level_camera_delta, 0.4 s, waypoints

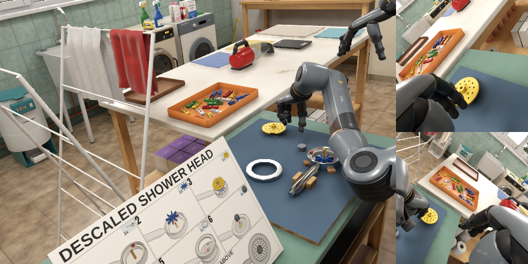R 445 319 1000, 0 100 0, -65 0 76, 96, tips 17 -13 122, 29 106 123, 6 107 125, -18 107 121. L 252 536 1021, 1 100 -1, 40 -1 -91, 56, tips 17 -7 124, 27 -81 125, 6 -77 125, -13 -40 67. Base. Camera 633, -6 46 89, 99 13 0

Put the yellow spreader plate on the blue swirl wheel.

R500500500500500500500 L460503580501453502485t500493499i500508500m500506499r500500500 B500500500
